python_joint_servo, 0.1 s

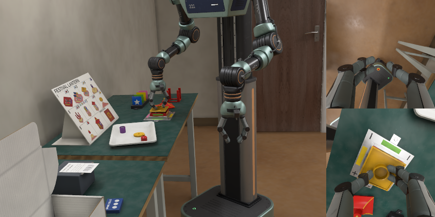R joints -38 12 111 10 -71 29, 196 -289 62, 2 -1 -100, 91 -41 2, 28, tips 0 -24 145, 12 22 146, -12 22 146. L joints 10 20 72 20 -83 126, 461 394 94, 1 0 -100, 68 -74 0, 26, tips 0 22 146, 12 -20 146, -12 -20 146. Torso joints 917. Base. Camera 1536 1177 583, -66 -71 -26, -72 70 -7
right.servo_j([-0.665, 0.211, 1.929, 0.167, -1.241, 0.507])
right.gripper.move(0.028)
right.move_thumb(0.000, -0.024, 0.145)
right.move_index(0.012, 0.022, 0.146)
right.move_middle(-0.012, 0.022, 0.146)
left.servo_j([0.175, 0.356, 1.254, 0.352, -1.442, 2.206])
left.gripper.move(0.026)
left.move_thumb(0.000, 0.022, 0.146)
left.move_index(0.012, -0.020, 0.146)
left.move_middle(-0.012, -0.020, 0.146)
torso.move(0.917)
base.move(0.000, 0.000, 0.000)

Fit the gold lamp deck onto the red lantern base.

right.servo_j([-0.655, 0.207, 1.906, 0.164, -1.229, 0.501])
right.gripper.move(0.013)
right.move_thumb(0.000, 0.003, 0.133)
right.move_index(0.012, 0.003, 0.139)
right.move_middle(-0.012, 0.001, 0.139)
left.move_index(0.012, -0.021, 0.147)
left.move_middle(-0.012, -0.021, 0.147)
